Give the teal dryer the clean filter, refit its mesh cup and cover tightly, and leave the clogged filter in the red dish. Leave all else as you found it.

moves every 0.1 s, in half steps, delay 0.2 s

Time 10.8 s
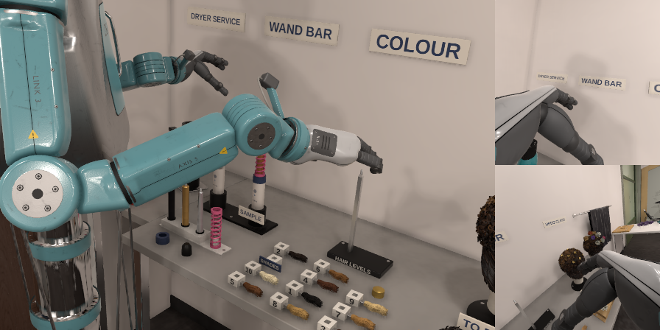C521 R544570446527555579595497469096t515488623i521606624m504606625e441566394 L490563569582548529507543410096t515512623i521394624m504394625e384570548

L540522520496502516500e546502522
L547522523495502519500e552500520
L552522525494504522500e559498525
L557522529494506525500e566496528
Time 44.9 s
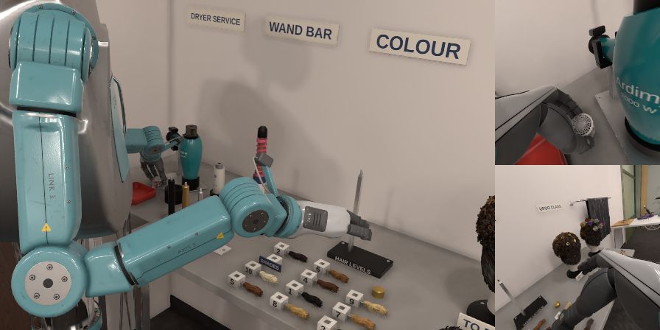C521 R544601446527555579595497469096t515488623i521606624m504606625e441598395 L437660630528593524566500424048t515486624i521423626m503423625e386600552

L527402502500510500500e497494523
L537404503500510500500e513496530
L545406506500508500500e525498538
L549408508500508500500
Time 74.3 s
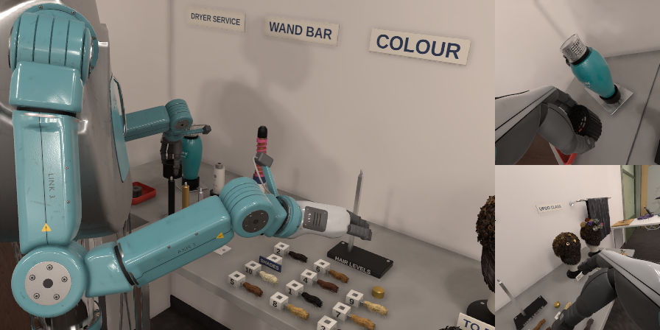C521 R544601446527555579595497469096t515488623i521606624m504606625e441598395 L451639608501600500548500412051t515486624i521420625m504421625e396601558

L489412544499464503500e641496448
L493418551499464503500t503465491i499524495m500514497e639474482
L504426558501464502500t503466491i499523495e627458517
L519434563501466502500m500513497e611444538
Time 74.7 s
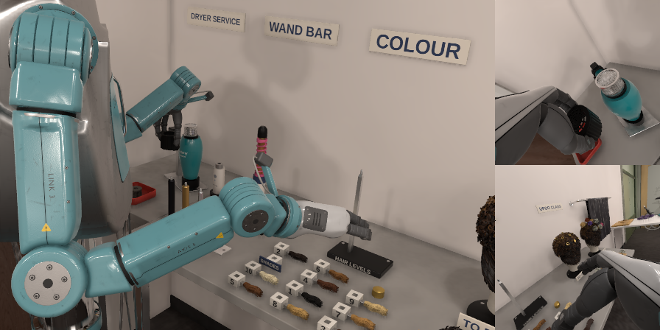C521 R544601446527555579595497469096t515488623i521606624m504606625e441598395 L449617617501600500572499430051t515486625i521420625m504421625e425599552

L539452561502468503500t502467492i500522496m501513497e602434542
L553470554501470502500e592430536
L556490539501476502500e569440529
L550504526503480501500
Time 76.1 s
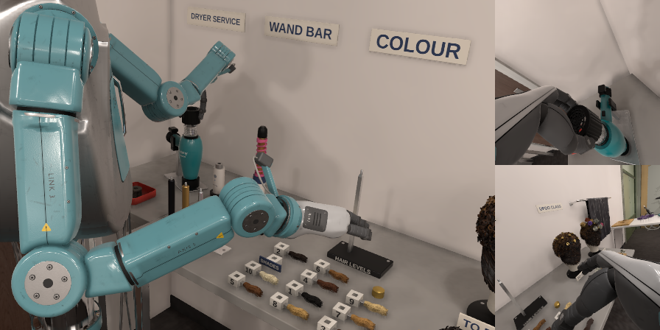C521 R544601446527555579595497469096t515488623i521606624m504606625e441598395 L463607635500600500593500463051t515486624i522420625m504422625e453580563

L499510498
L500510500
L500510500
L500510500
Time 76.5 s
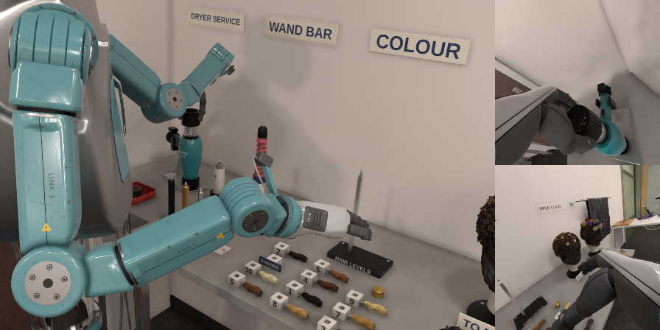C521 R544601446527555579595497469096t515488623i521606624m504606625e441598395 L463608634501600500593499463051t515486624i522420625m504422625e453580563

L500510500
L500512500
L500512500
L500510500
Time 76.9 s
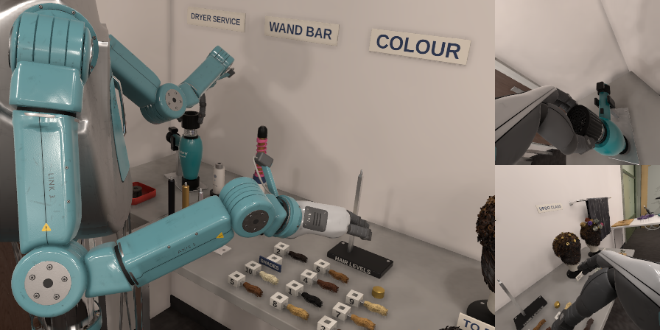C521 R544601446527555579595497469096t515488623i521606624m504606625e441598395 L463611634501600500593499463051t515486624i522420625m504422625e452581562

L502510499
L502510499
L500510500
L500510500
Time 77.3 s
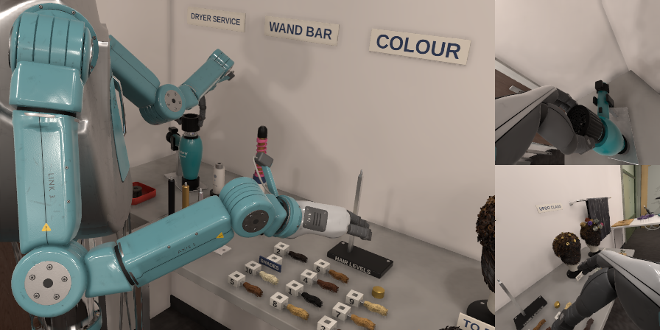C521 R544601446527555579595497469096t515488623i521606624m504606625e441598395 L463613634501600500593499463051t515486624i522420625m504422625e452581562

L500512500
L500510500
L500510500
L500510500
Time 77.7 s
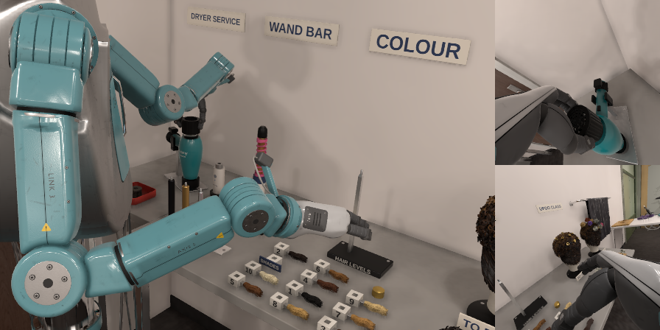C521 R544601446527555579595497469096t515488623i521606624m504606625e441598395 L463615634501600500593499463051t515486624i522420625m504422625e451582562

L500510500
L500508500t503467492i498522496
hold
hold
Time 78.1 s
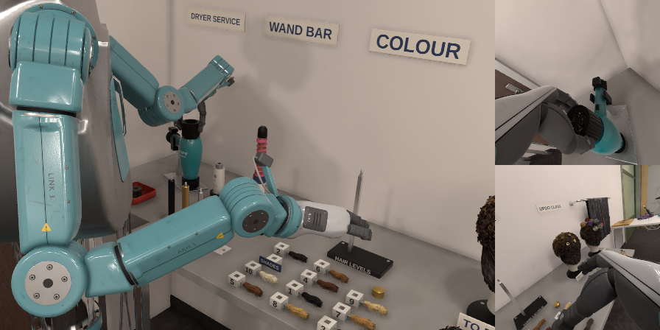C521 R544601446527555579595497469096t515488623i521606624m504606625e441598395 L463617634501600500593499463051t515486624i522420625m504422625e451582562

L500502500500516500500
L500502500501536502500
L500502500501570502500
L498502501500598500500
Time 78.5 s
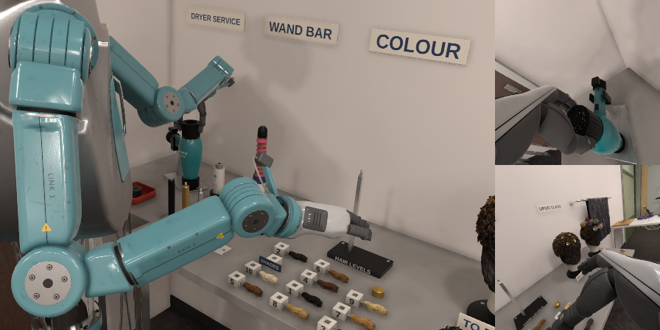C521 R544601446527555579595497469096t515488623i521606624m504606625e441598395 L463617634501600500591499459051t516486625i520420625m504422625e450583561

L497502499500612500500e414560472
L497502502501614502500e373558511
L498500504503616501500e338544553
L498502501500618500500e334520569
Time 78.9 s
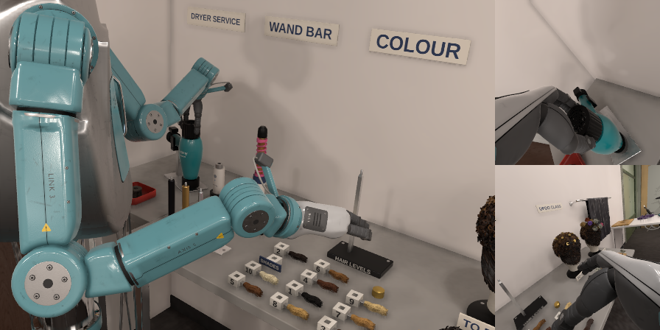C521 R544601446527555579595497469096t515488623i521606624m504606625e441598395 L463617634501600500541499409051t517486625i520420625m504422625e431596555

L497502499500616500500e355498566
L499502498500616500500
L500502500499616498500
L500502500499616498500t500466492i500522496
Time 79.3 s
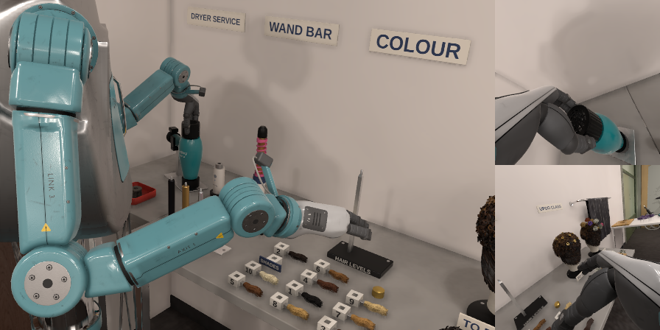C521 R544601446527555579595497470096t515488623i521606624m504606625e441598395 L462618634499600500460500408051t517487625i520420625m504422625e401597569

L498502501499616498500
L498502501499616498500e479444573
L501502502500614500500
L501502502500614500500
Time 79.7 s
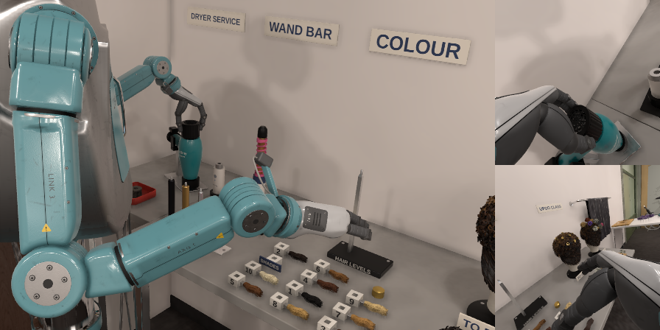C521 R544601446527555579595497469096t515488623i521606624m504606625e441598395 L463618634499600500409500459051t516486625i521420625m504422625e391590580

L501502502500614500500
L500502500500616500500e577436563
L500502500500616500500
L501504502500614500500
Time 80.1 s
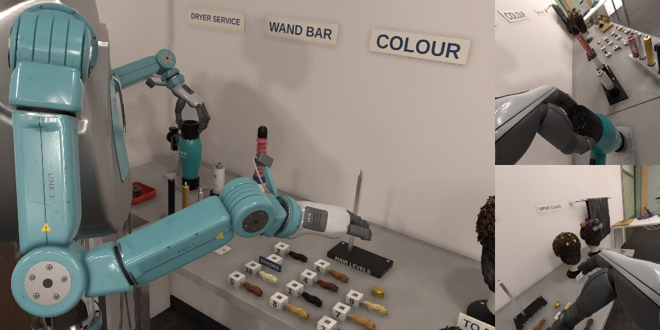C521 R544601446527555579595497469096t515488623i521606624m504606625e441598395 L463618635500600500413500549051t516487625i521420625m504422625e400574598

L501504502500612500500
L500502500500606500500
L498500501500568500500
L499500503501526502500
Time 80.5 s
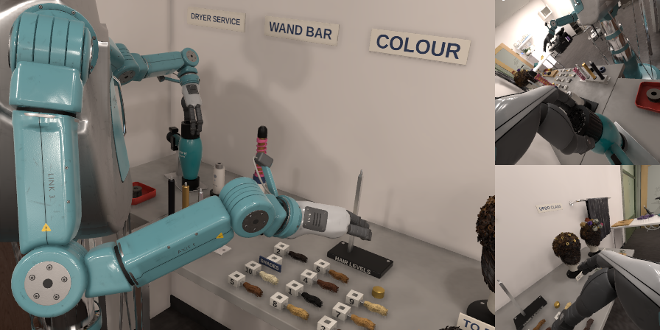C521 R544601446527555579595497469096t515488623i521606624m504606625e441598395 L463618635500600500468500595051t515486624i521420625m504422625e418563604

hold
L498500501500500500500
hold
hold
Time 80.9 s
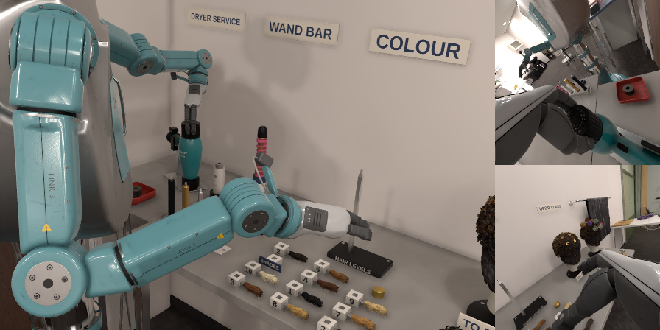C521 R544601446527555579595497469096t515488623i521606624m504606625e441598395 L463618635500600500498500600051t515486624i521420625m504421626e428557604

L498502501500494500500t501482498i500511499m500507499
L497502499500488500500t500501500i500501500m500501500
L497502499500482500500i500499500m500499500
L498502501500470500500t501501500i500498500m500498500
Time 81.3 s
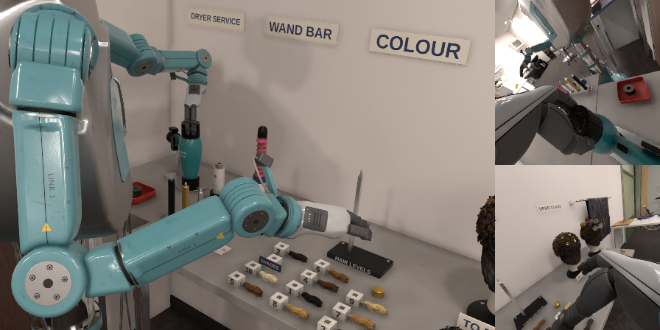C521 R544601446527555579595497469096t515488623i521606624m504606625e441598395 L463618635500600500494500600053t514488625i521419626m504421626e426558604

L500502500500436500500t501501500i500498500m500498500
L500502500500404500500t501502500i500498500m500498500
L497500499500388500500t501508500i500492500m500492500
L499498498499386498500i500492500m500492499e390566461
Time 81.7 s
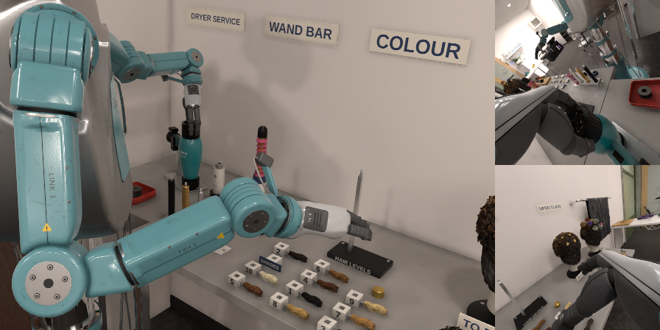C521 R544601447527555579595497470096t515488623i521606624m504606625e441598395 L463618635499600501453499588058t514490625i521417626m504418626e413566603

L500498500499384498500t501505500i500496500
L498500501500384500500t500501500i500501500m500499500
L498500501499386498500t500499500e443558432
L500500500499386498500i500501500m500501500
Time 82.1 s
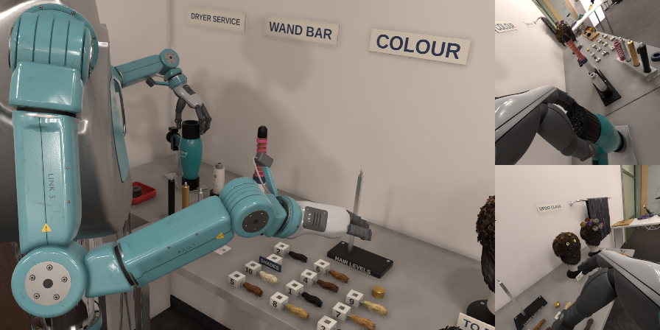C521 R544601446527555579595497469096t515488623i521606624m504606625e441598395 L463618635499600501403499524072t515497625i521410626m504410625e392579593

L502500499500386500500e493556430
L502500499500386500500
L502500499500386500500
L502500499500386500500
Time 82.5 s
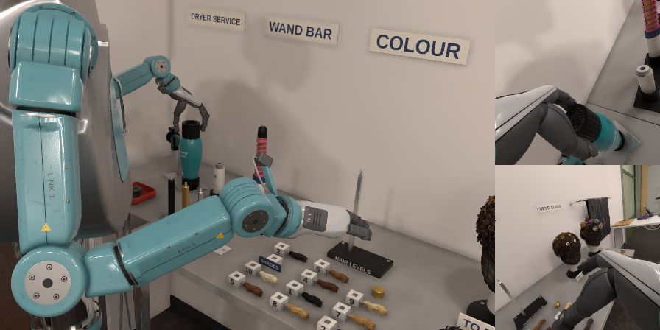C521 R544601446527555579595497469096t515488623i521606624m504606625e441598395 L463618635500600500417500445070t515496625i521411626m504411625e390591578

L502500499500386500500
L503500498501386502500
L503500498499386503500
L503500498499386503500
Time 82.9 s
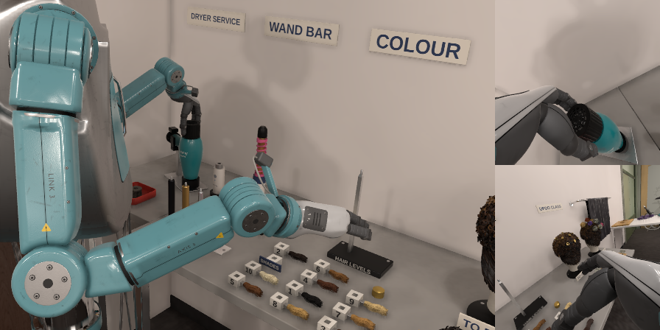C521 R544601446527555579595497469096t515488623i521606624m504606625e441598395 L462618635501600500485500401070t515496625i521411626m504411625e406598568

L503500498499386503500
L505500497499386503500
L506500499499386503500
L504500500498394501500
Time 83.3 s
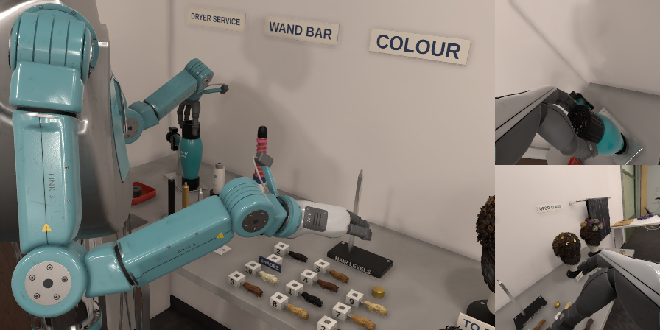C521 R544601446527555579595497469096t515488623i521606624m504606625e441598395 L462618635501600500564500423070t515496625i521411626m504411625e430594565

L503498498498434501500
L501498497499476503500
hold
L500500500500500500500
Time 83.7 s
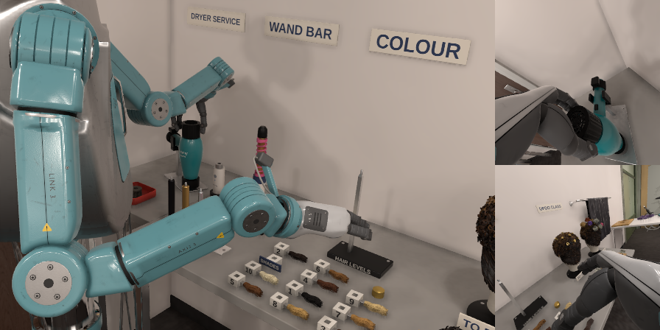C521 R544601447527555579595497469096t515488623i521606624m504606625e441598395 L463618635500600500593500463070t515496625i521411626m504411625e442586568

hold
L501500502500504500500t500495500i500505500m500506500
L501498502500508500500t500490500i500510500m500511500
L500500500500514500500t500489500i500511500m500512500
L500500500500522500500t500495500i500510500m500505500
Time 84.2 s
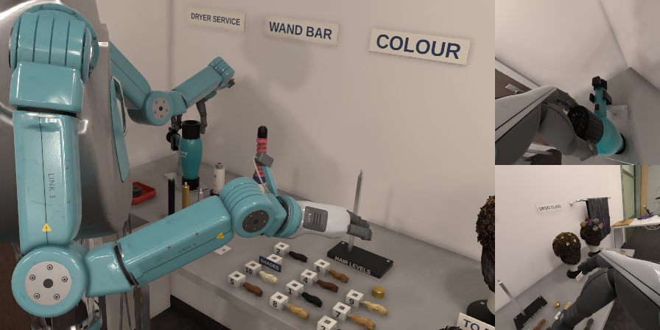C521 R544601446527555579595497469096t515488623i521606624m504606625e441598395 L463618635500600500593500462064t515493625i521414626m504415625e442586568

L500500500499546498500t500496500i500503500
L500502500499580498500t501480497i499511498m501505498
L499502498500604500500t502465492i499520495m501510497
L499502498500612500500t502462491i499524495m501512497e394542491
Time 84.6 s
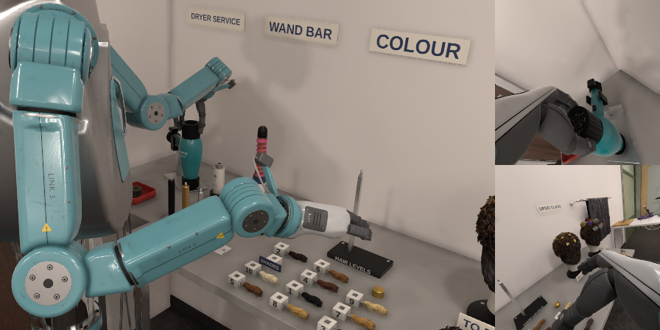C521 R544601446527555579595497469096t515488623i521606624m504606625e441598395 L463618635500600500579499439054t515490625i521421626m504421625e435591565

L500500500500614500500t502461490i499526494m500515497
L500500500499614498500i499527494
L498500501499614498500
L498502501499614498500t503461489i499526494e395488542
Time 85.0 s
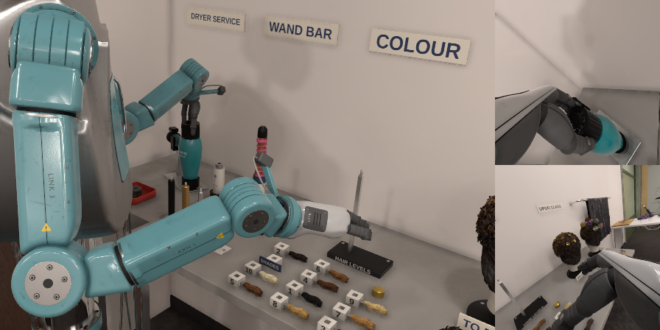C521 R544601446527555579595497469096t515488623i521606624m504606625e441598395 L463618634499600500510500400051t515487625i521421625m503422625e413598565

L498502501499614498500
L500502500499614498500t502462489i499525494
L498502501499614498500t502463490
L498500501497612499500t502464491i499524495m501513497e469444572
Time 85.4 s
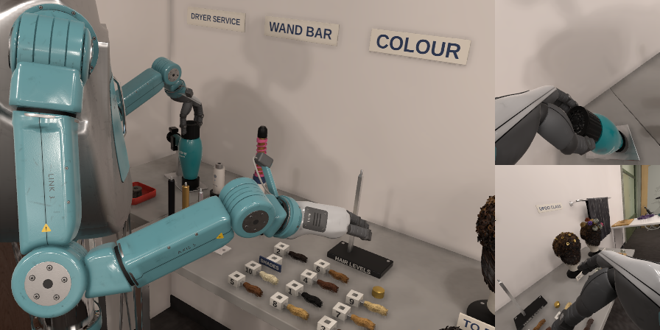C521 R544601446527555579595497469096t515488623i521606624m504606625e441598395 L463618634499600500441500419051t515487625i521421625m503422625e397595572

L499500503497612499500t502465492i499523495
L499500503498614501500t502467492i499522495m501512497e525440573
L499500503498614501500t501468493i499521496
L499500503498614501500
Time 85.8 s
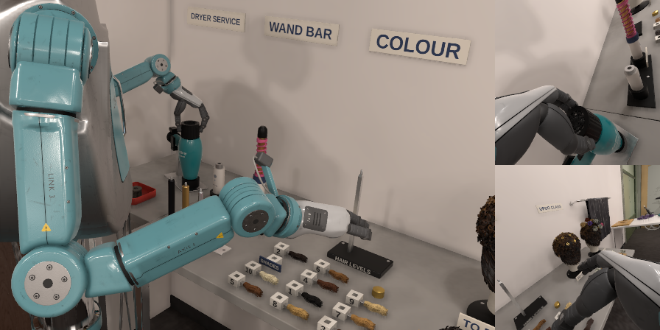C521 R544601446527555579595497469096t515488623i521606624m504606625e441598395 L463618634500600501400500500051t515488625i521421625m503422625e390581590

L499502503500614500500t501469493m501511497
L499502503500614500500i499520496
L499502503500614500500
L498502501502614499500t501466492i499522495m501512497
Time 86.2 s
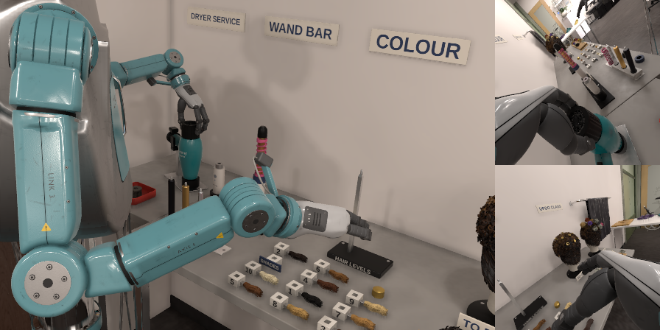C521 R544601446527555579595497469096t515488623i521606624m504606625e441598395 L463618634500600500426500567051t515488624i521421625m503422625e402571600

L498500501502588499500t502465491i499524495m501513497
L499498503501544502500t502464491m501514497
hold
hold
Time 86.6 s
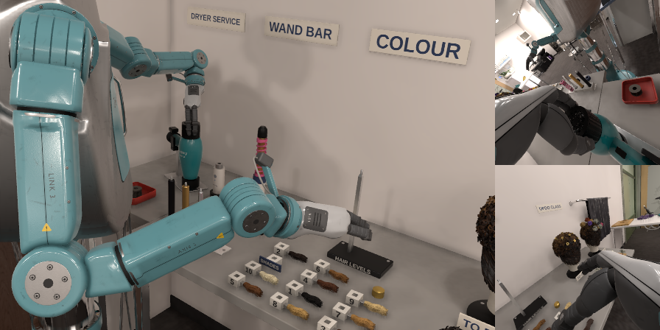C521 R544601446527555579595497469096t515488623i521606624m504606625e441598395 L463618634501600500496500600051t514487624i521421625m503422625e427558604

L500500500
hold
Lt503465492
Lt502474495i499518497m501510498
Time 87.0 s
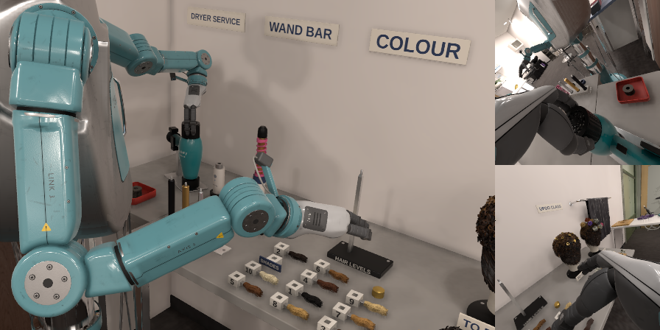C521 R544601446527555579595497469096t515488623i521606624m504606625e441598395 L463618634500600500498500600051t514487624i521421625m503421625e427558604

L500498500500496500500t501491499i500506499m500504499
L500498500500490500500t500501500i500499500m500499500
L501498502500482500500t500501500
L498500501502470499500t500501500i500498500m500498500
L500502500502440499500t501501500i500498500m500498500
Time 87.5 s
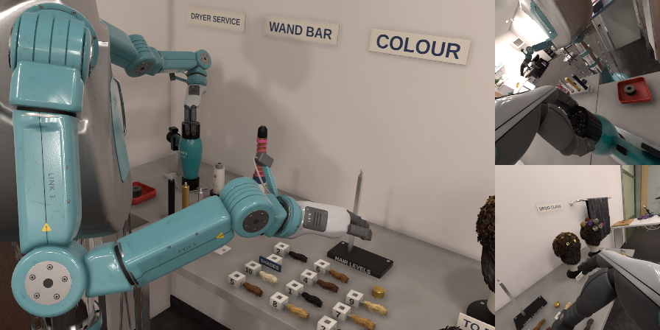C521 R544601446527555579595497469096t515488623i521606624m504606625e441598395 L463618634500600500494500600054t514489624i522420625m503421625e426558604

L498502501500410500500t501505500i500494500m500495500
L498500501500396500500t501508500i499491500m500491500e391558481
L500498500499392498500t501505500i499494500m501493500
L500500500499390498500i500498500m501497500
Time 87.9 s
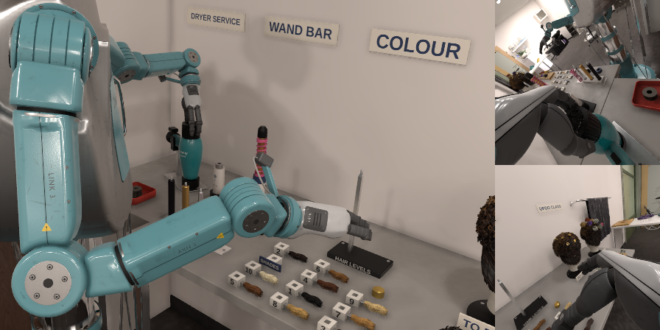C521 R544601447527555579595497470096t515488623i521606624m504606625e441598395 L463619635499600501446499584063t514493624i522415626m503416625e407568602

L499500498497390499500t500499500
L497500499498392501500t500499500e436554440
L500500500500392500500
L502500499500392500500
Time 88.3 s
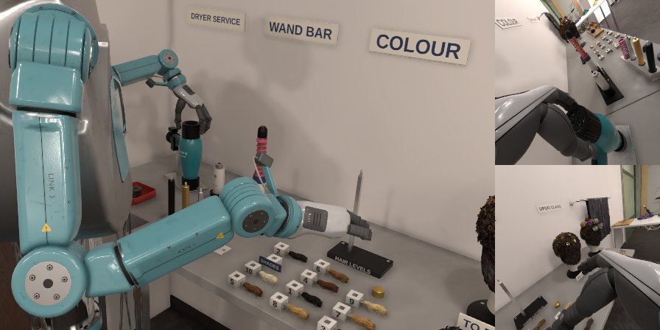C521 R544601446527555579595497469096t515488623i521606624m504606625e441598395 L463618635499600500402499520070t515496624i521411626m504411625e389580592

L502500499499392498500e503552435
L500500500500392500500
L502500499500392500500
L502502499500392500500
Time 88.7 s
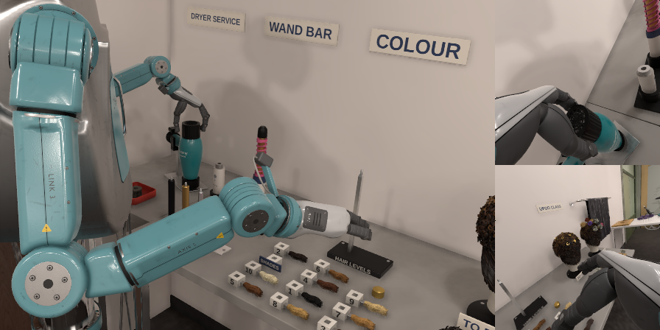C521 R544601446527555579595497469096t515488623i521606624m504606625e441598395 L463618635500600499417500445070t515495624i522411626m504411625e389590579

L502502499501392502500
L502500499499392503500
L503500498499392503500
L503500498499392503500
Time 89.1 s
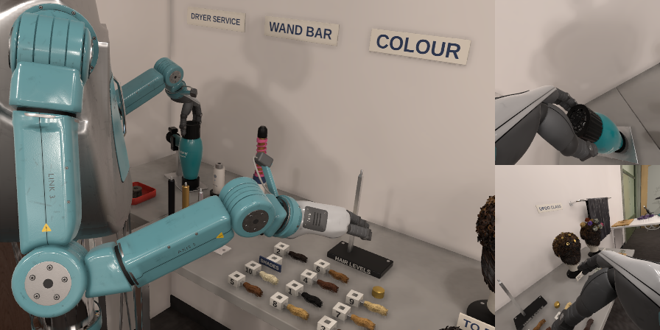C521 R544601446527555579595497469096t515488623i521606624m504606625e441598395 L462618635501600500480500402070t515495624i522411626m504411625e406597569

L503500498499392503500
L502500499499392503500e621466488
L503500498499392503500
L505500497498392501500
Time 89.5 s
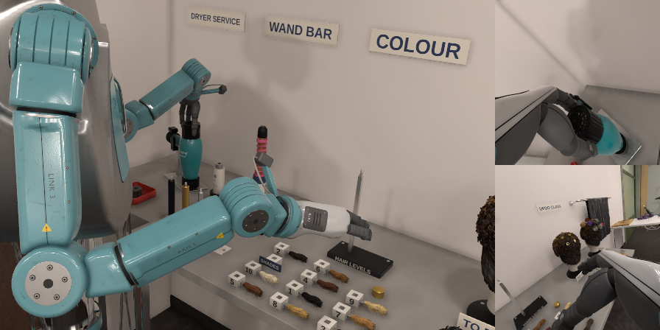C521 R544601446527555579595497469096t515488623i521606624m504606625e441598395 L462618635501600500556500417070t515495624i522411626m504411625e429594566

L503498501498392501500e600422524
L500500500498392501500e598406528
L502500496499400503500e576400538
L505498497501438502500
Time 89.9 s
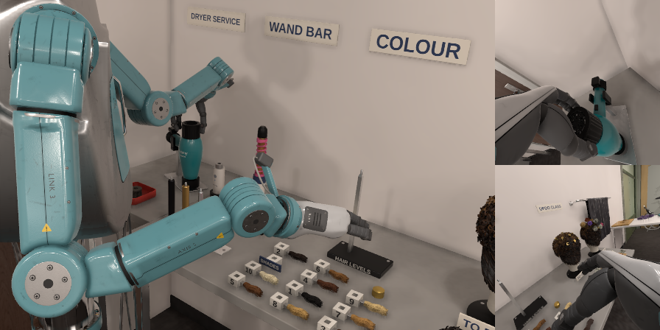C521 R544601447527555579595497469096t515488623i521606624m504606625e441598395 L462618635501600500598499483070t515495624i522411626m504411625e451578570

hold
L500500500500496500500
hold
hold
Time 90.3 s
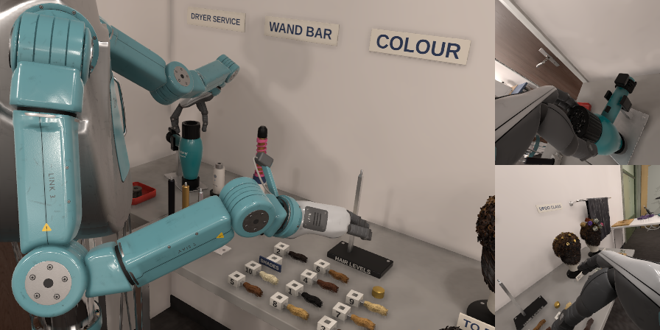C521 R544601447527555579595497469096t515488623i521606624m504606625e441598395 L463618635500600500598500520070t515495624i522411626m504411625e455570575

hold
L497500502500506500500t500494500i500505500m500506500
L498500504500512500500t500489500i500511500m500511500
L499500503500518500500t500488500i500511500m500512500
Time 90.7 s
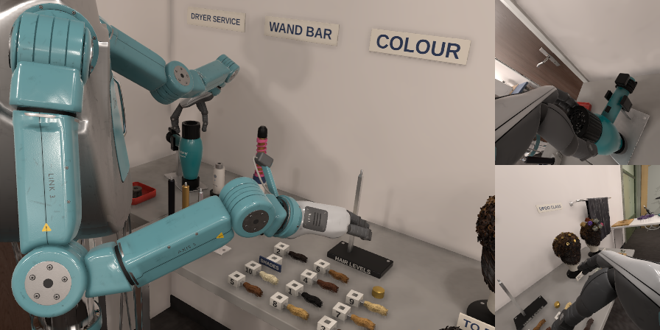C521 R544601446527555579595497469096t515488623i521606624m504606625e441598395 L463618635500600500598500520070t515495624i522411626m504411625e455569575

L501500502500530500500t500501500i500502500m500500499
L501500502500560500500t501491499i499503499m500500499
L502502499500590500500t502476496i499512498m500505498
L502502496500606500500t502463491i499521496m500512497
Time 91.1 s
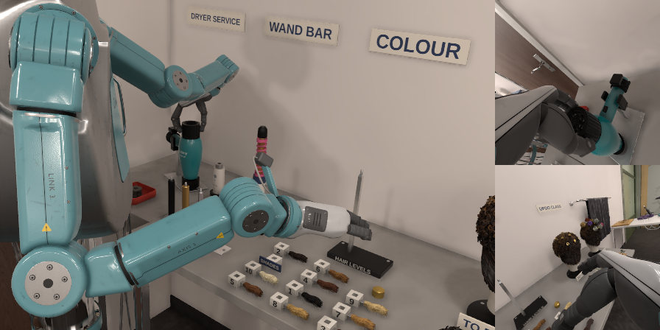C521 R544601446527555579595497469096t515488623i521606624m504606625e441598395 L463618635500600500600500501056t515490625i522419626m504419625e454576569

L501500497500610500500i499522496
L500500500500610500500t502463490i499526495m501517497
L500500500502610499500
L498500501502608499500e387554502
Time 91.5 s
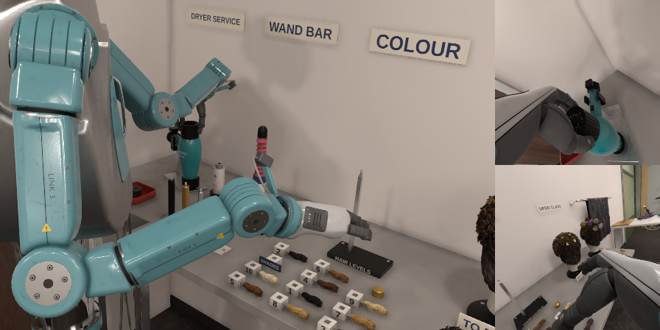C521 R544601446527555579595497469096t515488623i521606624m504606625e441598395 L463618635500600499573499432051t516485624i521420625m504419625e442591556

L498500501502608499500t502461489e348542549
L498502501500610500500e340520568
L497502499498610501500t501463490i500522495m500513497e361498564
L497502499498608501500t500464490i500521495
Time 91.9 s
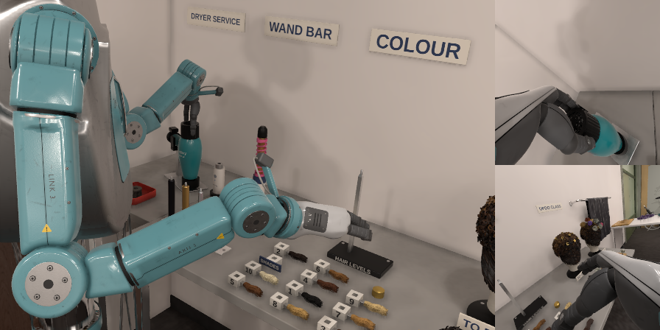C521 R544601446527555579595497470096t515488623i521606624m504606625e441598395 L464618635500600501502501400051t516487625i521422625m504421625e414599562

L497502502497608499500t500466491i500520496m500512497
L495502503497608499500t500467492i499519496
L495502503497608499500
L495502503497608499500
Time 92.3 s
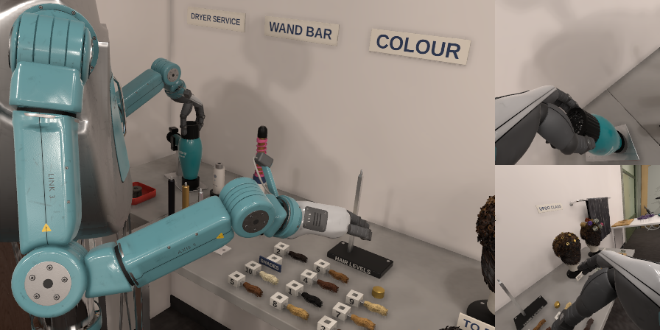C521 R544601446527555579595497469096t515488623i521606624m504606625e441598395 L464619634499600501429500429051t516487625i522422625m504421625e394594574

L494500506497608499500e496444575
L494500506498608501500e523444573
L497500507498610501500e543440572
L497500507498610501500
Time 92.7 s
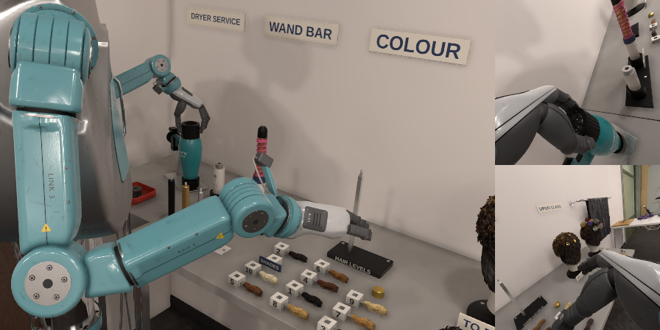C521 R544601446527555579595497469096t515488623i521606624m504606625e441598395 L463619633500600500400500501051t516487625i521422625m504420625e391583589

L497500507498604501500
L496498505500576500500
L496498505500546500500t499467491
L498498504498532501500
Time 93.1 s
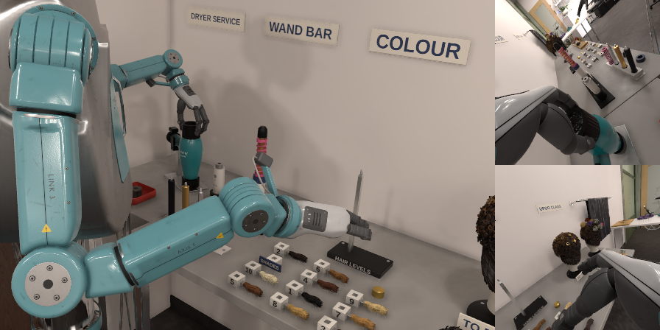C521 R544601446527555579595497469096t515488623i521606624m504606625e441599395 L463619634500600500429500570051t516487625i521422625m503421625e404571600

L498498504498528501500t498466491i500520496
L499498503501520502500t498464490i500522495m501513497
L499498503501514502500
L499498503500512500500
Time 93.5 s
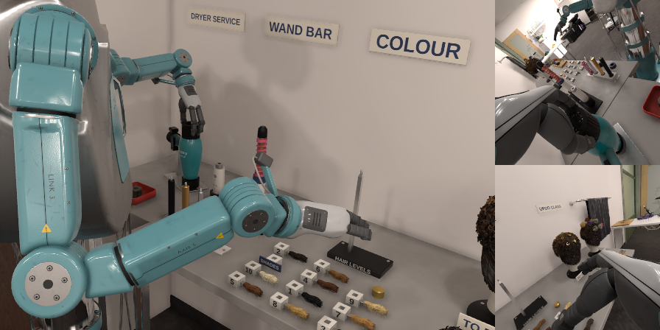C521 R544601446527555579595497469096t515488623i521606624m504606625e441599395 L462619634500600499445501583051t517486624i521421625m503420625e409568602

L499498503500510500500t497465490
L501498502500510500500
L501498502500512500500
L501500502500512500500t494465491m502514497
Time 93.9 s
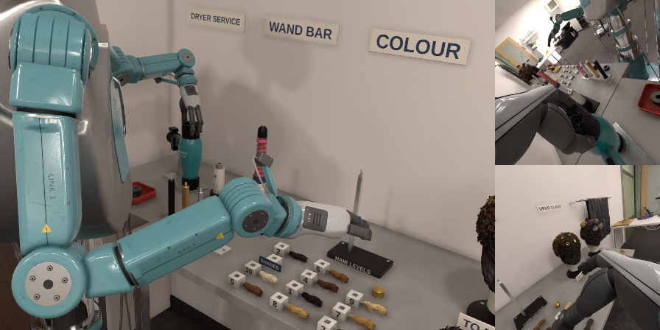C521 R544601446527555579595497469096t515488623i521606624m504606625e441599395 L462619634500600500453500588051t518486624i521421625m503420625e412567603

L501500502503512501500
L500500500500498500500
Lt490466490
hold
